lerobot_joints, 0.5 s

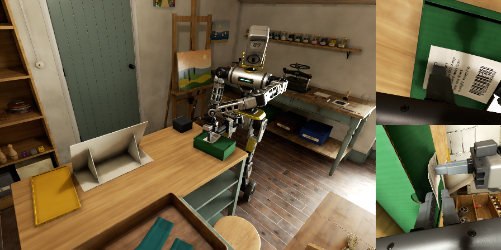R joints 11 6 -70 100 -66 -89 -12, 404 -19 101, 94 -27 -20, 21 0 98, 12. L joints 86 -3 -110 55 98 -72 -35, 511 -28 89, 0 0 -100, -100 3 0, 0. Torso joints 457. Base. Camera 1560 548 845, -71 -51 -48, -60 80 4
{"right_j1.pos": 10.6, "right_j2.pos": 5.8, "right_j3.pos": -69.6, "right_j4.pos": 100.4, "right_j5.pos": -66.1, "right_j6.pos": -88.8, "right_j7.pos": -12.2, "right_grip.pos": 11, "left_j1.pos": 86.4, "left_j2.pos": -2.5, "left_j3.pos": -110.1, "left_j4.pos": 55.3, "left_j5.pos": 98.5, "left_j6.pos": -71.7, "left_j7.pos": -34.5, "left_grip.pos": 0, "t1.pos": 457.4, "forward.pos": 0.0, "left.pos": 0.0, "turn_left.pos": 0.0}

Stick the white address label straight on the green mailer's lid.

{"right_j1.pos": 11.2, "right_j2.pos": 17.8, "right_j3.pos": -78.9, "right_j4.pos": 114.9, "right_j5.pos": -65.1, "right_j6.pos": -98.7, "right_j7.pos": -10.5, "right_grip.pos": 36, "left_j1.pos": 88.3, "left_j2.pos": -1.4, "left_j3.pos": -109.5, "left_j4.pos": 58.2, "left_j5.pos": 99.0, "left_j6.pos": -72.6, "left_j7.pos": -33.1, "left_grip.pos": 0, "t1.pos": 457.1, "forward.pos": 0.1, "left.pos": 0.1, "turn_left.pos": 0.0}
